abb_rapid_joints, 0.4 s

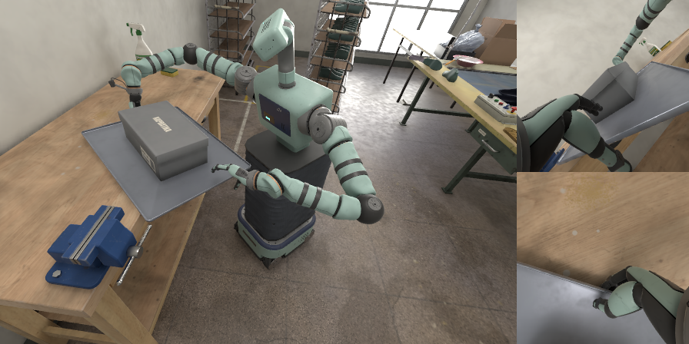R joints 92 92 -85 78 -85 83 -90, 579 -433 905, 34 73 -59, -17 -57 -81, 0, tips 13 37 103, 19 49 104, 4 49 105. L joints 31 70 -24 132 93 -26 -5, 450 110 900, 25 -58 -78, -41 67 -62, 81, tips 13 10 103, 18 -90 104, 3 -90 105. Torso joints 149. Camera 770 635 1490, -50 -55 -67, -78 62 7
T_ROB_R: MoveAbsJ [92.3,91.7,-85.3,78.4,-84.9,83.0,-90.2], vmax, fine, tool0;
T_ROB_R: g_MoveTo 0.0;
T_ROB_R: Set_thumb [12.8,36.9,103.0];
T_ROB_R: Set_index [18.8,49.1,104.3];
T_ROB_R: Set_middle [3.9,48.6,104.6];
T_ROB_L: MoveAbsJ [31.5,69.6,-23.7,131.9,92.7,-26.4,-4.6], vmax, fine, tool0;
T_ROB_L: g_MoveTo 80.6;
T_ROB_L: Set_thumb [12.8,10.5,103.3];
T_ROB_L: Set_index [17.6,-89.6,104.1];
T_ROB_L: Set_middle [3.4,-89.7,105.0];
Set_torso [149.4];

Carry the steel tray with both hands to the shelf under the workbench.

T_ROB_R: MoveAbsJ [92.7,91.7,-85.5,78.6,-85.9,83.3,-89.7], vmax, fine, tool0;
T_ROB_R: Set_thumb [18.5,67.3,83.4];
T_ROB_R: Set_index [16.5,29.3,95.0];
T_ROB_R: Set_middle [4.2,37.1,98.1];
T_ROB_L: MoveAbsJ [25.1,60.2,-18.4,127.3,75.6,-27.0,34.6], vmax, fine, tool0;
T_ROB_L: Set_thumb [12.8,10.4,103.6];
T_ROB_L: Set_index [17.6,-89.6,104.2];
T_ROB_L: Set_middle [3.4,-90.3,104.7];
